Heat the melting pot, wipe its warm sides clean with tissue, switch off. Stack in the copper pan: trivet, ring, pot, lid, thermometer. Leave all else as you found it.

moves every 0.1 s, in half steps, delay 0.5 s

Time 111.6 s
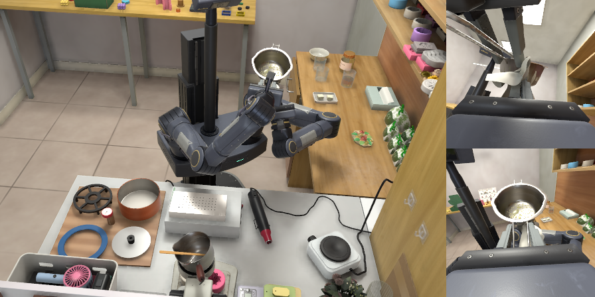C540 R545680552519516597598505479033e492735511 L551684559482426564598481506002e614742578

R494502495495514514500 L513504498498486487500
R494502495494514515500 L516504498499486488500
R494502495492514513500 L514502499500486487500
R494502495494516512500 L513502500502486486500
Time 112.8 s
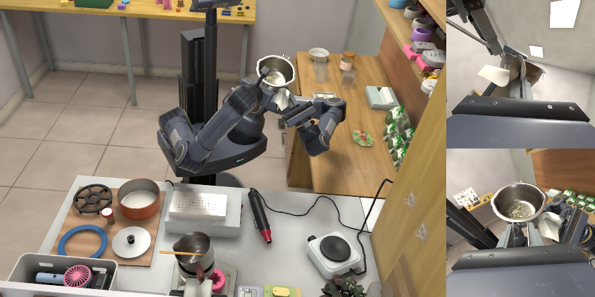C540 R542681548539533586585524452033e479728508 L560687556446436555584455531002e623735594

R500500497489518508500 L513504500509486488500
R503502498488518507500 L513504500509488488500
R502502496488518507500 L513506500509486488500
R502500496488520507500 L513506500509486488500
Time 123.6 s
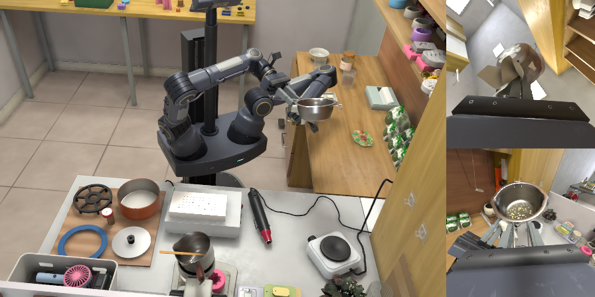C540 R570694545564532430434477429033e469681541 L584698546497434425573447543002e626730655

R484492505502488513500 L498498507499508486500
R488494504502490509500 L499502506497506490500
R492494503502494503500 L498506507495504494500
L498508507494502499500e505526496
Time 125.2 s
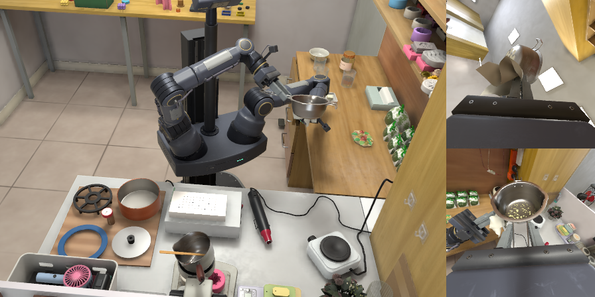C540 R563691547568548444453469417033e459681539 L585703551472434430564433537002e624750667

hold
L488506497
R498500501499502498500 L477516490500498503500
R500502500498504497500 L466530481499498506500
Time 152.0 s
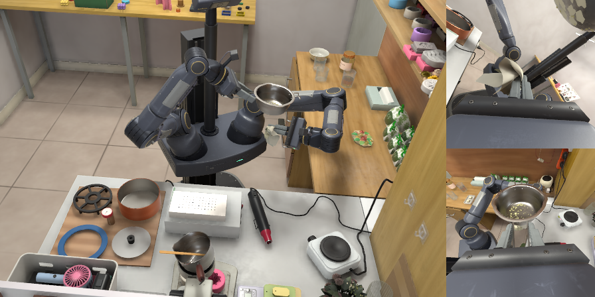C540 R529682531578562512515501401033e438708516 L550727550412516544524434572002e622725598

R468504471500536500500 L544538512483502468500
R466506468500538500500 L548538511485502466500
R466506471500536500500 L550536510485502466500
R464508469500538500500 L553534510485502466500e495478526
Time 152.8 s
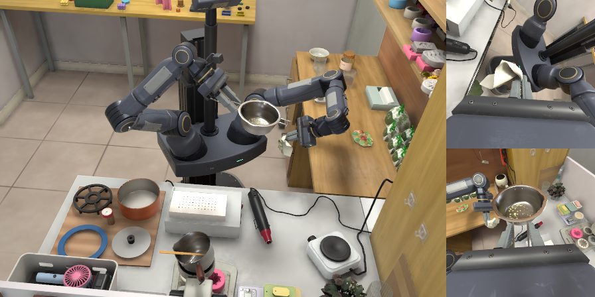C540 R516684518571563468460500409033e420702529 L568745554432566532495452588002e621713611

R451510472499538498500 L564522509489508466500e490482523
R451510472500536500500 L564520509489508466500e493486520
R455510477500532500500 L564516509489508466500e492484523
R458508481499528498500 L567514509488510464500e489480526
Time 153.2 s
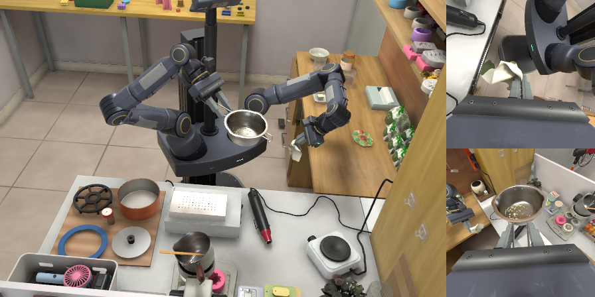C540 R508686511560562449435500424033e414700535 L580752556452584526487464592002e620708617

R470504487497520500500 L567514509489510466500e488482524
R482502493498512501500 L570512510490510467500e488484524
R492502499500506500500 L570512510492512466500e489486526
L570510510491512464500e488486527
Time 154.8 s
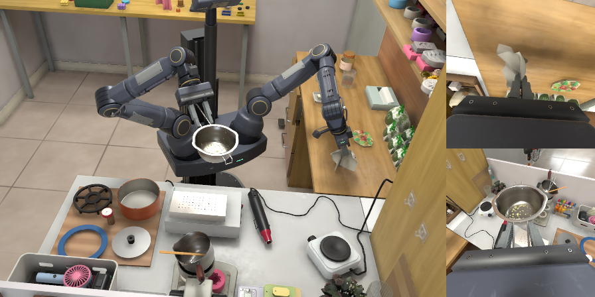C540 R492690502535562429410500456033e407698544 L637770562545590500500500600002e613698638

L498528501e511516492
L498518501e508512494
hold
hold
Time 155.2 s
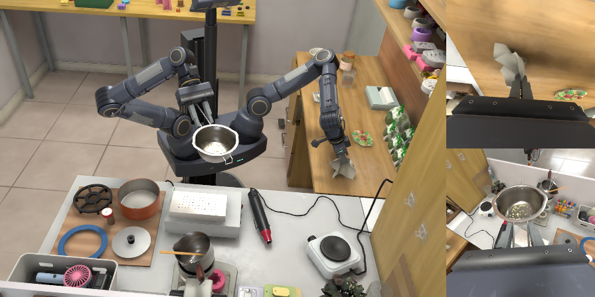C540 R492690502535562429410500456033e407698544 L637780562545589500500500600002e617702636

hold
hold
hold
L501498502
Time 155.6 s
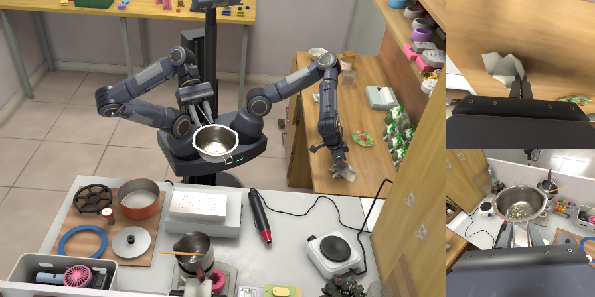C540 R492690502535562429410500456033e407698544 L637786562546589500501500600002e619706635

hold
hold
hold
R500498503497500500490 L500498503500500500533
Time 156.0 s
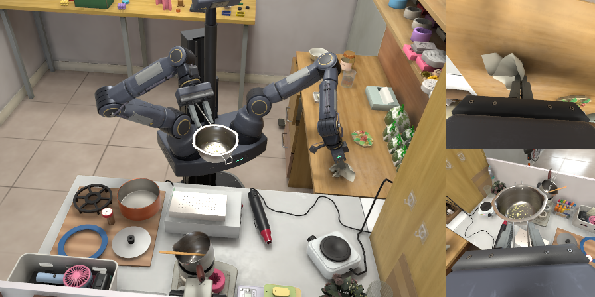C540 R492690502535562429410500456033e407698544 L637786562546589500501500600002e619706635

hold
R498498501
hold
hold
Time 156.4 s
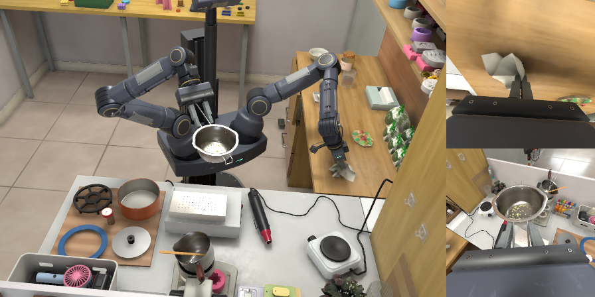C540 R492690502535562429410500456033e407698544 L637786562546589500501500600002e619706635

hold
L500492500
L500480500
L493466498501500502500
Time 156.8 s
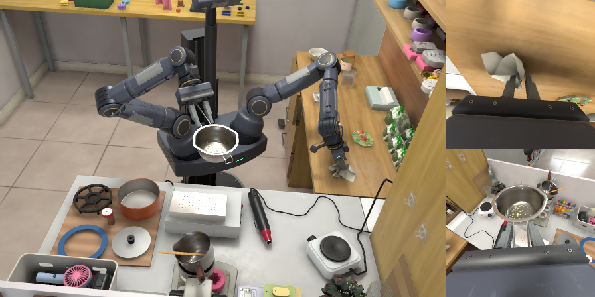C540 R492690502535561429410500456033e407698544 L637786562545589500501500600028e619706635

L483454490501502504500
L469454478499506508500e492488496
L451460465500512513500e499498486
L434470452500514517500e505506466
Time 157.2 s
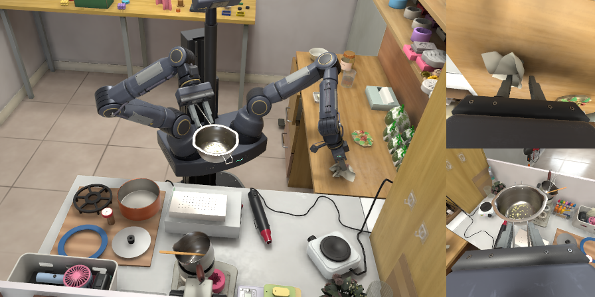C540 R492690502535561429410500456033e407698544 L638785562545589500501500600035e619706635

L419486439500516520500e511516449
L414498432502516519500e514524432
L413502428505516516500e512528416
L419506429507514512500e504528409
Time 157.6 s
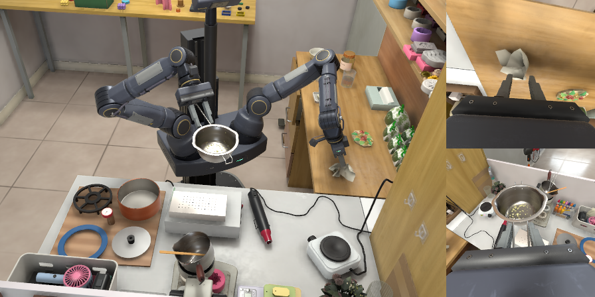C540 R492690502535561429410500456033e407698544 L633776559541591498504500600035e617702635

L422508426507510510500e494528399
L426510425508508504500e484528392
L429512423512510499500e472530386
L438514421512508493500e458530384
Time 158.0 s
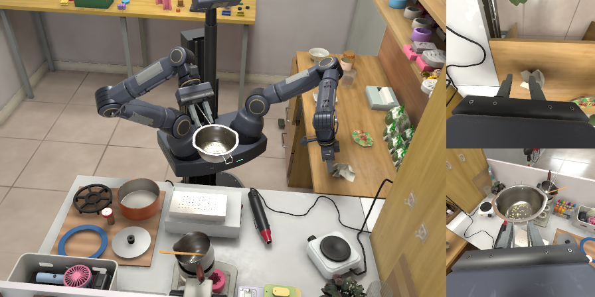C540 R492690502535561429410500456033e407698544 L615773545528596496516500599035e619705624

L439514416513508490500e442530383
L445512417512510486500e430526390
L452510416510512480500e419528396
L460508417509514476500e407518407
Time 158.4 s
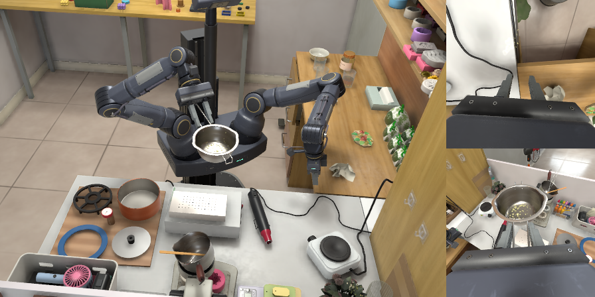C540 R492690502535561429410500456033e407698544 L598776528522597500524494597035e617711602

L467506423511518474500e396510418
L474498429510522473500
L480492437508524471500
L485488444508524471500
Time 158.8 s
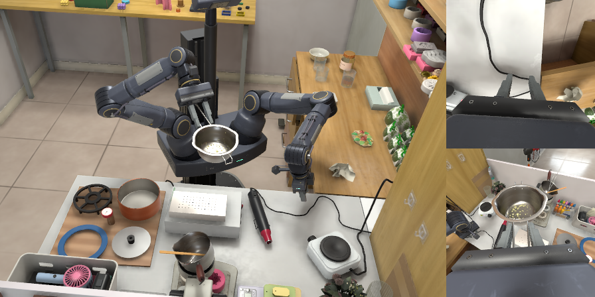C540 R492690501535561429410500456033e407698544 L586779510531595508529482594035e605717577

L490486450509526476500
L493484458510528477500
L496482465510528477500
L497480467510530480500
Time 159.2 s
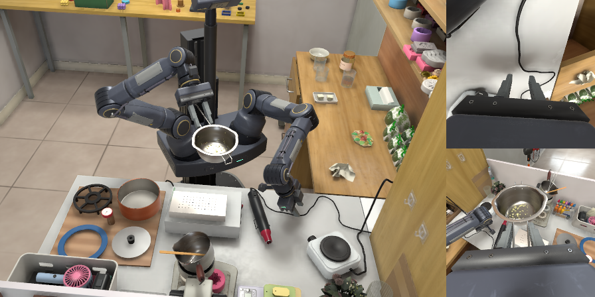C540 R492690501535561429410500456033e407698544 L579780493550586510537468587035e584721559

L497478470512530483500
L498474474515530484500
L499474478515532484500
L500474480515532486500
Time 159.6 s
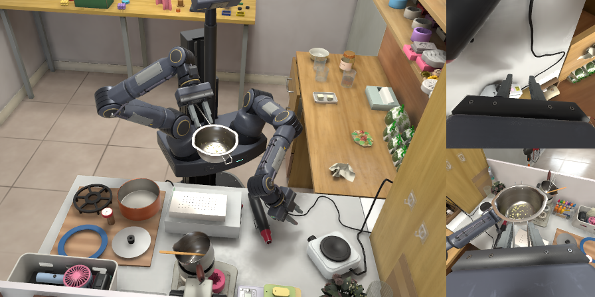C540 R492690501535561429410500456033e407698544 L576777482567574505546454576035e568725552

L500474480515532486500
L500482483514530489500
L502494483513528490500e512498503
L508510487510522493500
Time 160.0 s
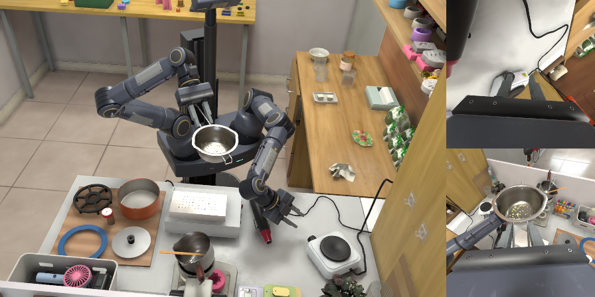C540 R492690501535561429410500456033e407698544 L576772476576565496554440559035e560725550

L511524492506516495500
L512528493503510498500
L510528497
L507520500
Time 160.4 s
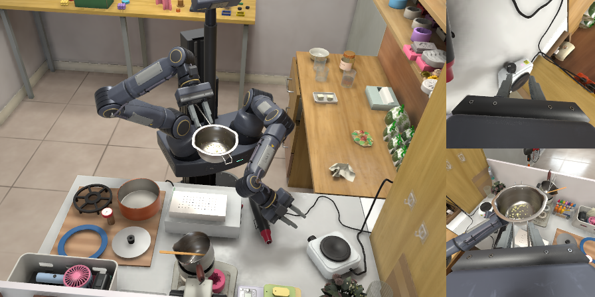C540 R492690501535561429410500456033e407698544 L575768471580558485559429538035e559722551

L504508502
hold
hold
hold
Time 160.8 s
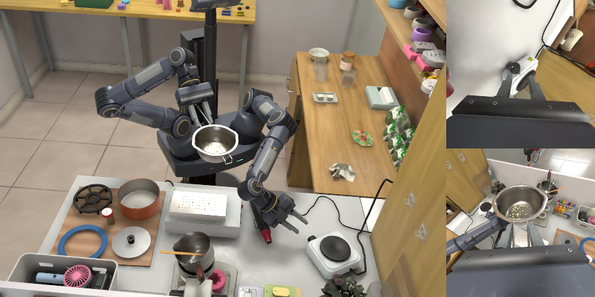C540 R492690501535561429410500456033e407698544 L577773468580556479560425528035e563724551

hold
hold
R504496505
hold
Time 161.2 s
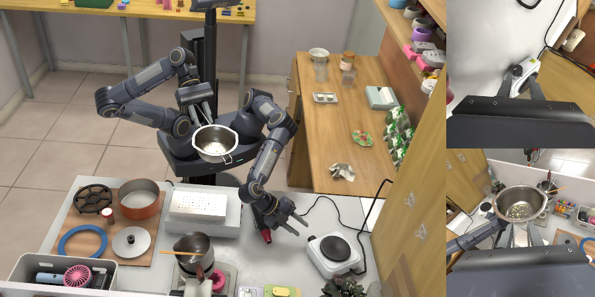C540 R492690501535561429410500456033e407698544 L578775468580556479560426529035e563725551

hold
hold
L508508501
L516518498
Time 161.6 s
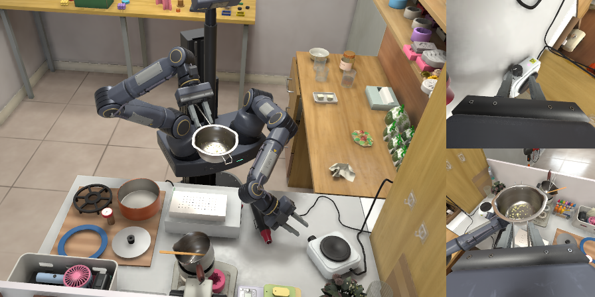C540 R492690501535561429410500456033e407698544 L578775468580557479560426529035e563725551

L525526496
L529528496
L531528494
L529522496
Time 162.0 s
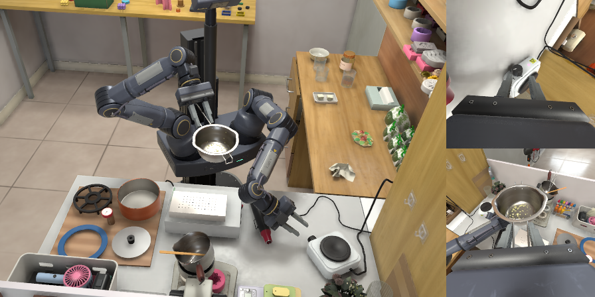C540 R492690502535561429410500456033e407698544 L578775468580557479560426529035e563725551

L522514496
L514506499500500500500
L508502501
L504500502
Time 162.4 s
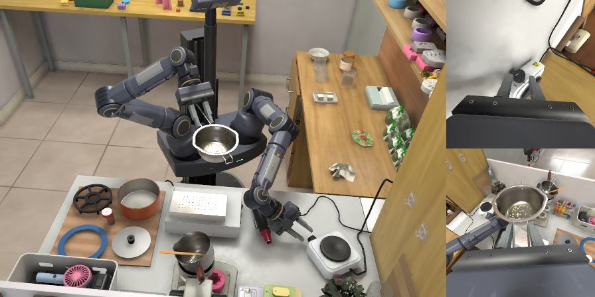C540 R492690502535561429410500456033e407698544 L584781467580557479560426529035e565728550

hold
hold
L500498503500500500487
hold
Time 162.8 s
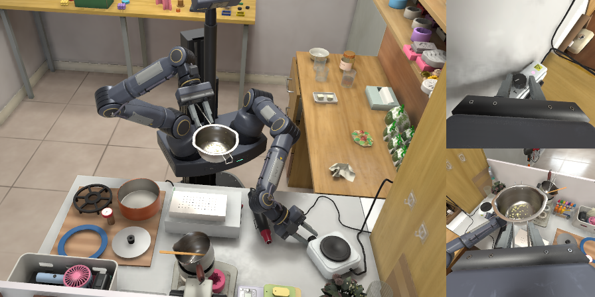C540 R492690502535561429410500456033e407698544 L588785466580557479560425529035e566731550

hold
L501498502
hold
hold
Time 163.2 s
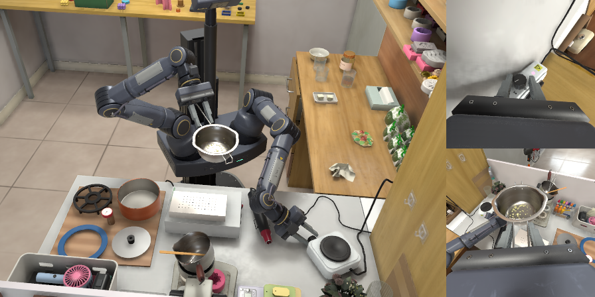C540 R492690502535561429410500456033e407698544 L588785466580557479560425529035e566731550

hold
L501496502500500500504
hold
hold
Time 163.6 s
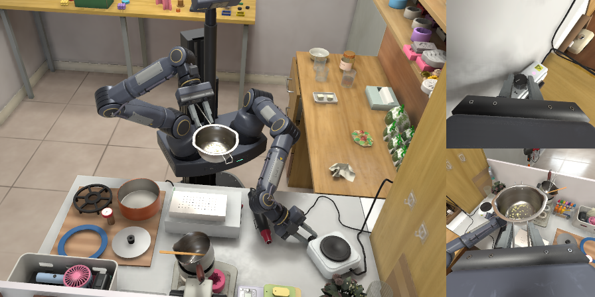C540 R492690502535561429410500456033e407698544 L588785466580557479560425528029e566731549

hold
hold
hold
L501498502497500502500
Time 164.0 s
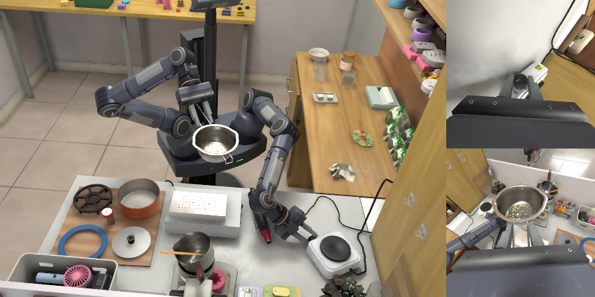C540 R492690502535561429410500456033e407698544 L588785466580557480560425528029e566731549

L501498502495500506500
L501498502492500513500
L501498502490500520500
L502498503488500524500e541490514
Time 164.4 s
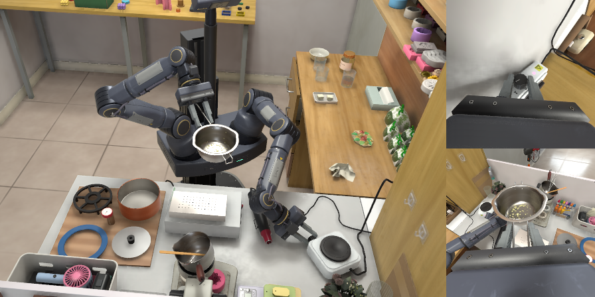C540 R492690502535561429410500456033e407698544 L588785466580557480560425528029e566731549

L501498502486500528500
L501500502486500528500
L501498502484500529500
L503498500484500529500
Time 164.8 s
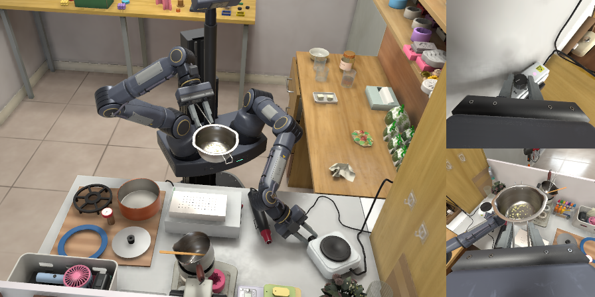C540 R492690502535561429410500456033e407698544 L588785466575562477566431531029e568730550

L503498500484498529500
L501498502486498531500
L501498502484498529500
L501498502484500529500
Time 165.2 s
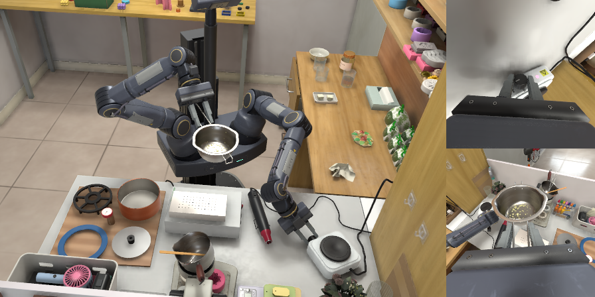C540 R492690502535561429410500456033e407698544 L587785466561573471578449536029e578727554

L501498502486500531500e548510527
L501498502486498531500
L501500502484498529500
L501500502484498529500
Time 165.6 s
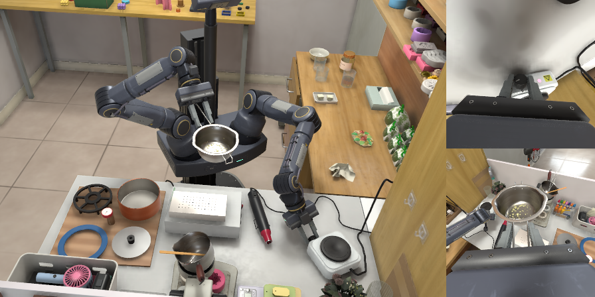C540 R492690502535561429410500456033e407698544 L587785466543582463587472540029e587724560

L501498502486498531500
L501500502487498530500
L500500500486498528500
L500500500484498529500e536536525
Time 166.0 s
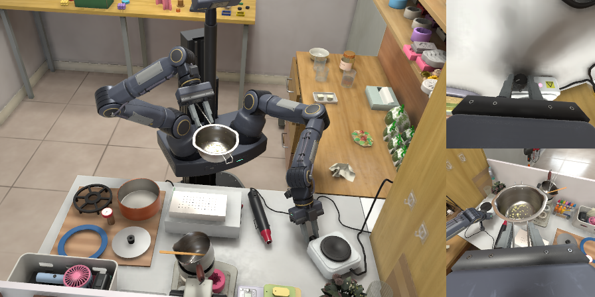C540 R492690502535561429410500456033e407698544 L587785466525585454591497542028e597725566

L500500500486500531500
L501500502486500531500
L500500500486500531500
L500500500486498528500
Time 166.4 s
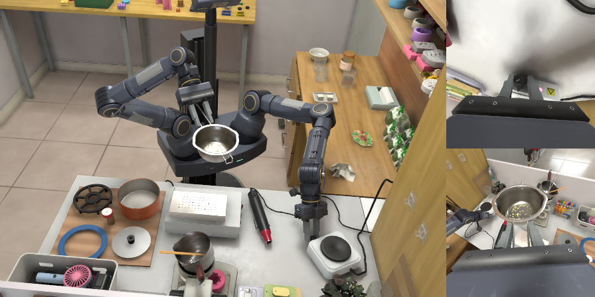C540 R492690502535561429410500456033e407698544 L587785466504582444588524541028e607729573

L500500500486498528500
L500500500486498531500
L500500500487500530500
L498500501486500531500
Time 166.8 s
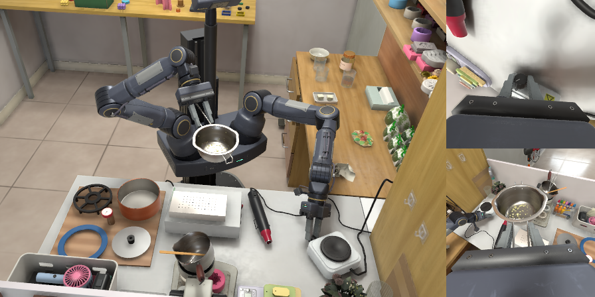C540 R492690502535561429410500456033e407698544 L587785465485574435579548537028e615737580

L498500501487498530500e510566517
L501498502489498526500
L501498502490498523500
L500500500492498516500
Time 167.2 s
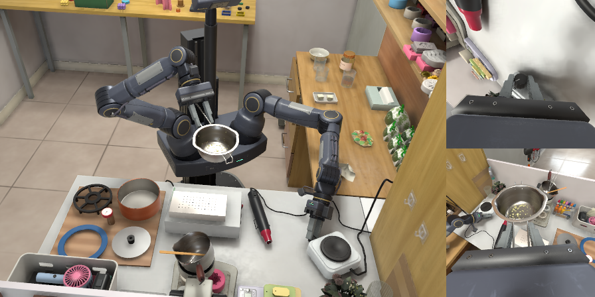C540 R492690502535561429410500456033e407698544 L587785465472564429569566532028e618744583

L500500500496500511500
L500500500
hold
hold
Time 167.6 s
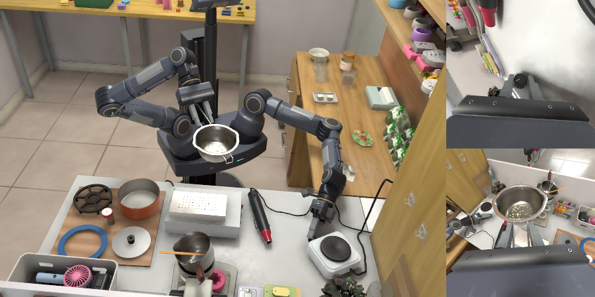C540 R492690502535561429410500456033e407697544 L587784465460550423554581525028e621757588

L500500500500498500510
L500500500500498500507
hold
hold
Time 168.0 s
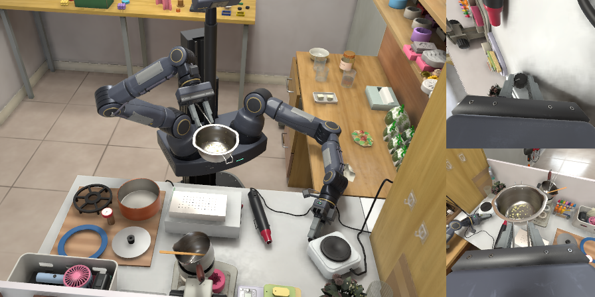C540 R492690502535561429410500456033e407698544 L587784465457545422549584522028e621762589

L498500501
hold
L499494506
L504486515
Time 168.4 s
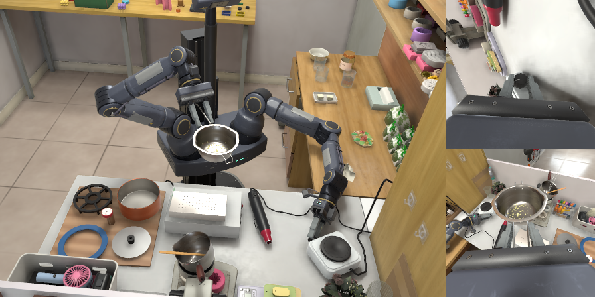C540 R492690502535561429410500456033e407697544 L587784465458545422549584523028e621762589

L509478526499502498500
L511470534499504496500
L508464537502506489500
L499464538501510482500
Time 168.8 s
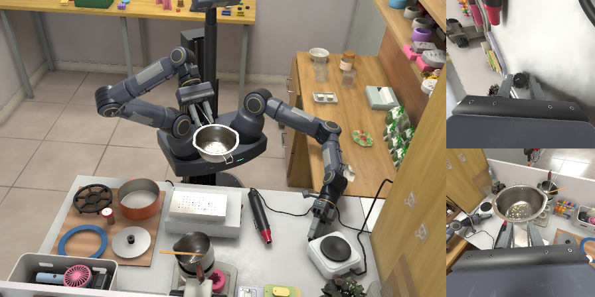C540 R492690502535561429410500456033e407697544 L587785465458545422548584523035e621762589

L491468534501514474500
L484470529500516470500
L478474524502518469500e498460497
L477476522502520469500e495464494
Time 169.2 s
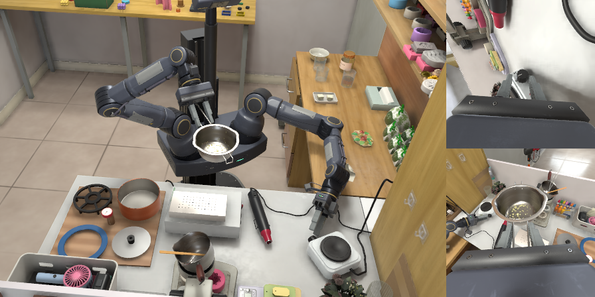C540 R492690502535561429410500456033e407698544 L589779471458546422551583522035e624759593

L477476522502522469500e494464492
R500498503 L477478522502522469500e493466490
L477480522500522470500e492468489
L478480521501524472500
